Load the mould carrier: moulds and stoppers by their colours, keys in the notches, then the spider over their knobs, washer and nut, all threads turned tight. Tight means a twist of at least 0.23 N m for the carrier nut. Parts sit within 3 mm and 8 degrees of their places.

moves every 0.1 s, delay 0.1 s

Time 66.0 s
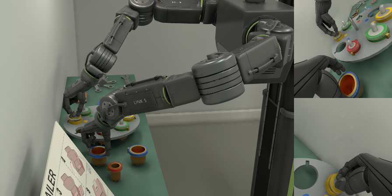C523 R444638538499600500401499484002t514532605i520545604m504548604r491536547l482535543e498566607 L467647497500600500573500432061t513497605i520425605m505424605r492466555l482467550e539572443

R501509502t500501500i500501500m500501501 L500504501t500496500m500505500
R501506503t500500499i500502500m500502502 Li500504500m500505500r500500501
R501503503500500499500t499502499 Lt499497500i500498500m500505500
R501497503t499501499i500502500m500503502 Lt499500500i500501500m500501500
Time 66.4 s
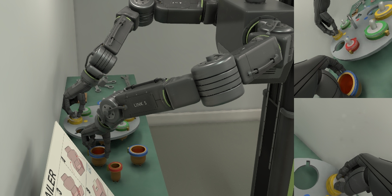C523 R444639538499600500401499483005t514529605i520546604m504547603r491536547l482535543e498567606 L467648497500600500573500432052t513493605i520429605m505428605r491467555l482468550e539573443

R502490503t499498500i500506501m500507503 Lt500493500i500504500m500502500r500500499l500499499
R502481503t499493499i501510500m501512502r500500502l500500501 Lt501487499i499507500m500505499r500500497l501500498
R503475505500499500500t499496500i500506501m501506501r500500503e501484506 Lt501484499i499507500m500506499l501500498
R507480514500497500500t499494500i500506501m501505500r500498505l500498504e502483516 Lm500506499r500500497l501500498
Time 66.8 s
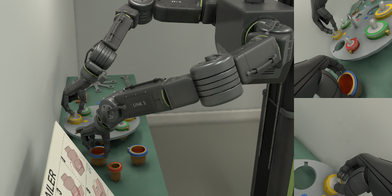C523 R444635539500600500401500483017t513526604i520553605m504556606r491536549l482535544e498565608 L467649497500600500573500432050t513492605i520430605m505430605r492467554l482467549e539573443

R511488526500494500500m501501499r500499503l500499503 L501498501t501484498i499509499m500508499l501500498
R517495540500491500500i500502500m501500500l501498503 L501494502r500500498l501500498
R521498551500488500500r500500502l501499502 L501488502t500485498r500500498l500500498
R524501558500487500500l501499502e516494563 L501478502500499500500
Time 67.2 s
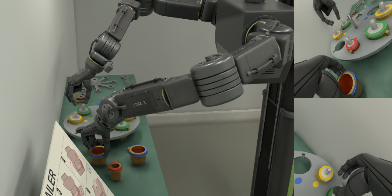C523 R448631549499600500403499476024t513521605i520557606m505558605r491535552l482533547e499559617 L467648497500600500573500432049t513492605i520430605m505430605r492467551l483467546e539573443

R526505561500486499500e521497563 L500469503500498500500r500500498l500500498e501484497
R525513560500486499500r500500501l500500501e523503558 L498461507500494500500
R524522557500487499500r500500501e525509554 L495458513499488500500
R522531553500488499500e525520548 L490463521499480500500
